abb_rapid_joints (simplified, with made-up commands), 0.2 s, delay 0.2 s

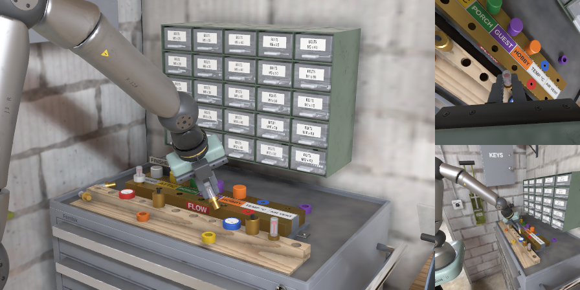R joints -11 14 -22 119 33 21 -86, 565 -56 79, 51 3 -86, 65 -66 36, 13. Torso joints 537. Camera -329 -656 493, 81 52 -28, 54 -84 0
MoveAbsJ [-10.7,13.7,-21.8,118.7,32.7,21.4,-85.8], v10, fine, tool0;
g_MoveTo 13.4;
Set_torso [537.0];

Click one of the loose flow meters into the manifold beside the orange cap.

MoveAbsJ [-0.1,13.8,-13.8,118.6,50.4,23.0,-99.1], v300, fine, tool0;
g_MoveTo 8.4;
